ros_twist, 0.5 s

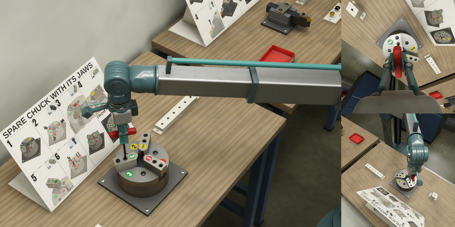R 647 -689 230, 0 0 -100, -62 -78 0, 14. Base. Camera 1376 56 1390, -55 -43 -72, -61 79 -1

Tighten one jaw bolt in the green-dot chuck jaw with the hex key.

twist: {linear: {x: 0.000, y: 0.000, z: 0.015}, angular: {x: 0.00, y: 0.00, z: 1.30}}
gripper: {position: 0.000}
cmd_vel: {linear: {x: 0.000, y: 0.000}, angular: {z: 0.000}}
